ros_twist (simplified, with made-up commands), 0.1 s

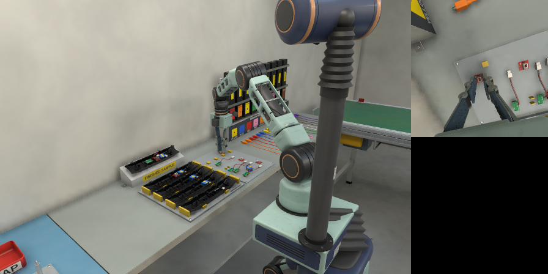R 576 -275 833, 0 0 -100, -100 6 0, 20. Base. Camera -306 800 1448, 63 -68 -37, -74 -67 -3

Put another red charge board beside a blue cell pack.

twist: {linear: {x: 0.000, y: 0.000, z: -0.006}, angular: {x: 0.00, y: 0.00, z: 0.00}}
gripper: {position: 0.020}
cmd_vel: {linear: {x: 0.000, y: 0.000}, angular: {z: 0.00}}
